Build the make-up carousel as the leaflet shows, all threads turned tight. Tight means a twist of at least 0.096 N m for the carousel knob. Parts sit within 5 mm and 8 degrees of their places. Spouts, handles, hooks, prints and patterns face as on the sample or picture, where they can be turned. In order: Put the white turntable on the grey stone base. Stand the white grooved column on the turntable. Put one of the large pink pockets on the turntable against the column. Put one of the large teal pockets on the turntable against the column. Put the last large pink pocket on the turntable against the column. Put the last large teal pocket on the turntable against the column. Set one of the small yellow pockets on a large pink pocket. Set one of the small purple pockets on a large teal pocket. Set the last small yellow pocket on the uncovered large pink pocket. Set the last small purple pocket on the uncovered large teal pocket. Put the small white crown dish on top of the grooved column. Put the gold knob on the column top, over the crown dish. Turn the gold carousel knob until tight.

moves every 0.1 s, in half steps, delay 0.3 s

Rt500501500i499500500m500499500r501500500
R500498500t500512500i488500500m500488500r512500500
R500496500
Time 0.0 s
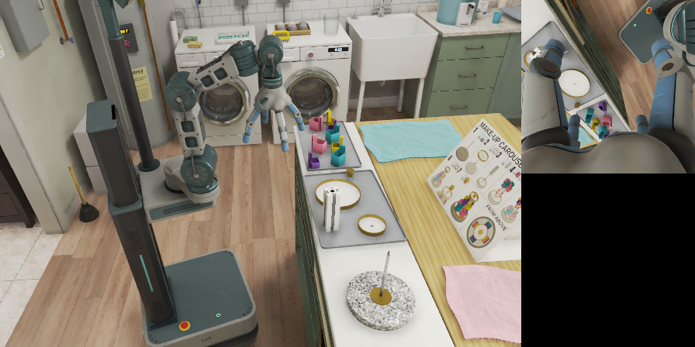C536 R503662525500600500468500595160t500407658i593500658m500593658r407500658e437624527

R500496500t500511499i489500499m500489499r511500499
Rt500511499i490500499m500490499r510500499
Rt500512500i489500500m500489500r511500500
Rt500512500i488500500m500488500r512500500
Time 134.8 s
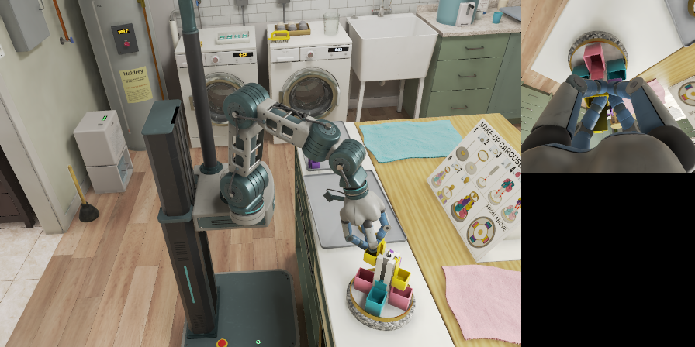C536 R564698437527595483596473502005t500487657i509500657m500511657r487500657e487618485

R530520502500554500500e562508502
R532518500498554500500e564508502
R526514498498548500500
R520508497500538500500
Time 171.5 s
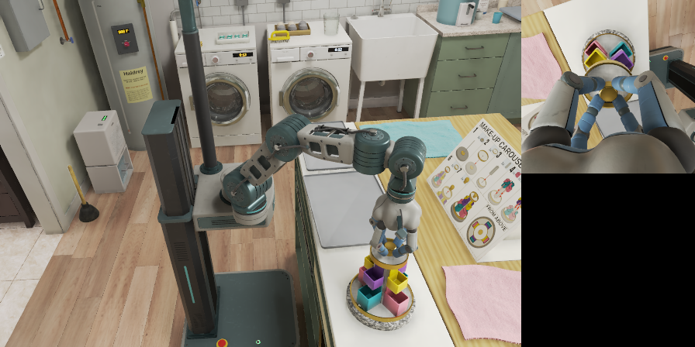C536 R571687423500600500447500585024t500480657i521500657m500523657r478500657e513631464

R500502502500606500500t500509496i486501493r514501493
R502502502500606500500i486501493m500485493r514501493
R502502500500608500500i486501493r514501493
R502502500500610500500i486501493r513501493
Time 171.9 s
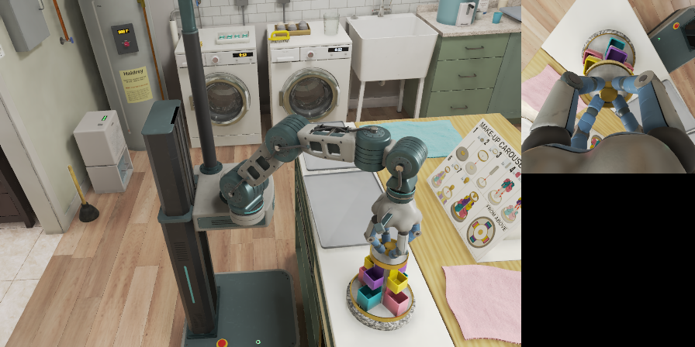C536 R571687423500600500498500600024t500480658i521500657m500523657r478500657e513631465

R502502500500610500500i486501493r513501493e527498514
R502502500500610500500
R502502500500612500500
R502502500500610500500i486501493r513501494
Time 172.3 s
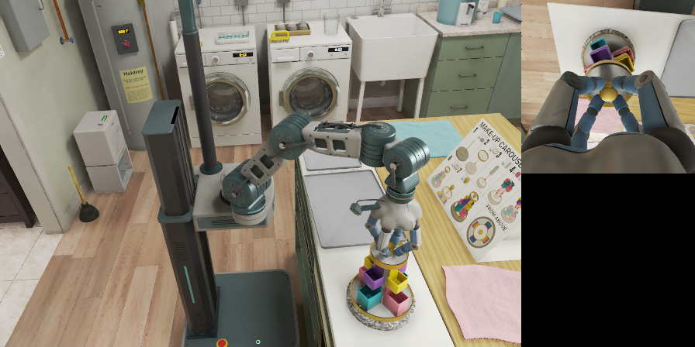C536 R571687424500600500571500571024t500480658i522500657m500523657r478500657e515631467

R504502498500610502500
R504502498500612502500
R502502498498612502500
R502502498498610500500
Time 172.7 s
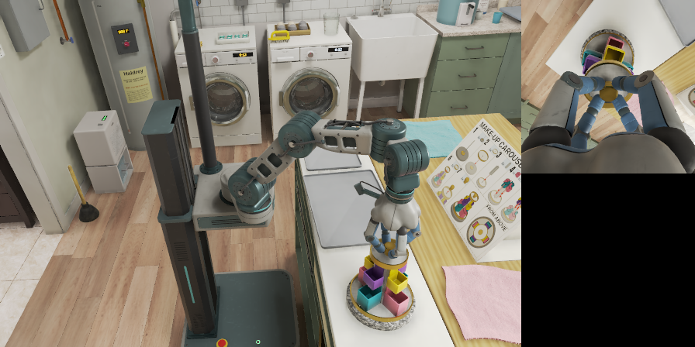C536 R571687424501600501600499497024t500480658i522500657m500523657r478500657e521631469

R502502498500610500500
R502502498500610500500
R502502498500612502500
R500502496500612502500
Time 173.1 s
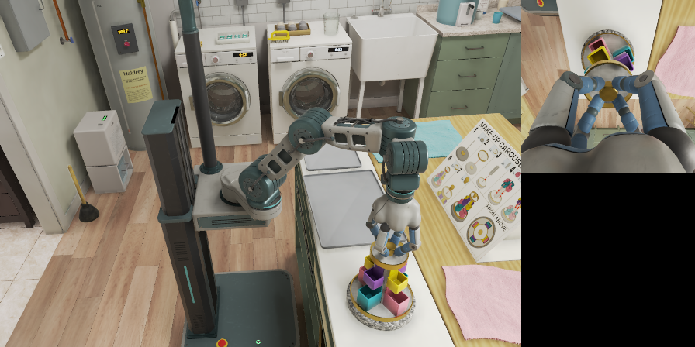C536 R571687424501600500566500425024t500479658i522500657m500523657r478500657e527631472

R500502496500610500500
R500502496498610500500
R500502498500612500500
R500502498500612500500
